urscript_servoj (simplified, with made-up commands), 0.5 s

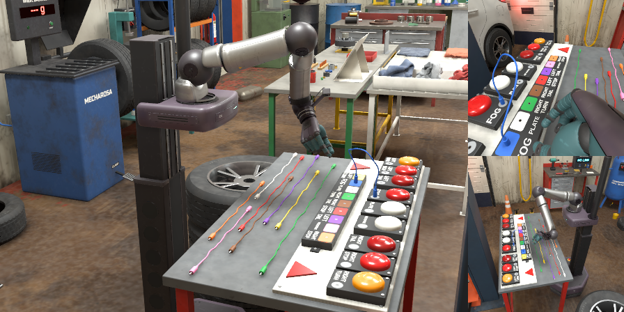R joints -6 74 49 108 77 -95 35, 466 171 137, 62 0 -79, 1 -100 0, 12, tips 15 28 125, 16 66 126, 7 44 75, -10 40 66, -22 39 59. Torso joints 878. Base. Camera 877 -1640 764, -37 87 -33, 92 38 -2
servoj([-0.1067, 1.2912, 0.8588, 1.8847, 1.3446, -1.6608, 0.6171])
rq_move(223)
set_thumb([0.015, 0.028, 0.125])
set_index([0.016, 0.066, 0.126])
set_middle([0.007, 0.044, 0.075])
set_ring([-0.010, 0.040, 0.066])
set_little([-0.022, 0.039, 0.059])
set_torso([0.878])
set_base([0.000, 0.000, 0.0000])

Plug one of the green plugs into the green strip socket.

servoj([-0.0861, 1.3039, 0.9472, 1.8130, 1.4684, -1.6423, 0.6000])
rq_move(222)
set_thumb([0.014, 0.028, 0.124])
set_middle([0.006, 0.044, 0.075])
set_little([-0.021, 0.039, 0.059])
set_base([0.000, 0.000, 0.0001])
